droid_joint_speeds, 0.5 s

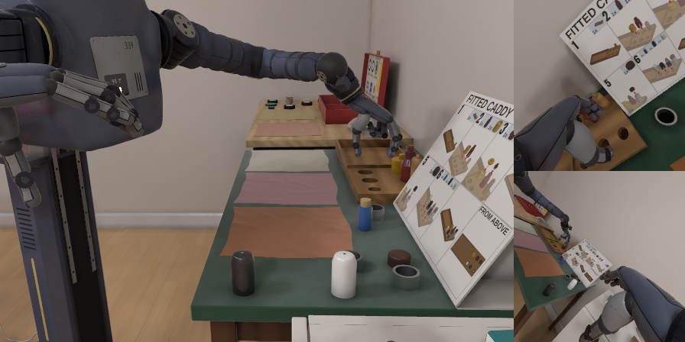R joints 87 114 -86 123 151 -50 -69, 359 -341 1032, 29 41 -87, 50 71 50, 96, tips 15 -12 123, 21 106 124, 4 106 125, -13 107 122, -28 104 102. L joints 34 75 -40 115 46 -70 59, 508 405 870, 0 0 -100, -94 -34 0, 58, tips 14 -10 124, 24 -83 125, 6 -83 126, -10 -40 66, -21 -39 60. Torso joints 638. Base. Camera 715 -664 1150, -42 86 -29, 90 43 -3

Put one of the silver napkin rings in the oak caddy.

[0.00, 0.00, 0.00, 0.00, 0.00, 0.00, 0.00, 0.00, 0.000, 0.000, 0.000, 0.000, 0.000, 0.000, 0.000, 0.000, 0.000, 0.000, 0.000, 0.000, 0.000, 0.000, 0.000, 0.19, -0.52, -0.13, 0.03, -0.30, -0.42, 0.08, 0.40, 0.000, 0.000, 0.000, 0.000, 0.000, 0.000, 0.000, 0.000, 0.000, 0.000, 0.000, 0.000, 0.000, 0.000, 0.000, 0.000, 0.000, 0.000, 0.000]
